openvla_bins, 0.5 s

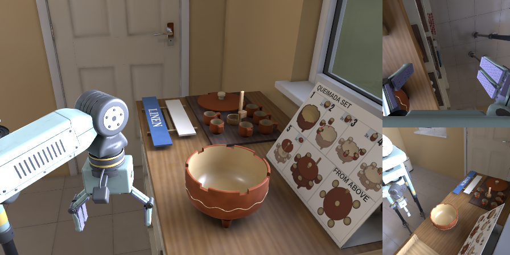R -155 195 675, -1 90 44, -100 1 -3, 120. Base. Camera 629, 1 -88 -47

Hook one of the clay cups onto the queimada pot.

128 128 128 128 128 128 255 134 167 136
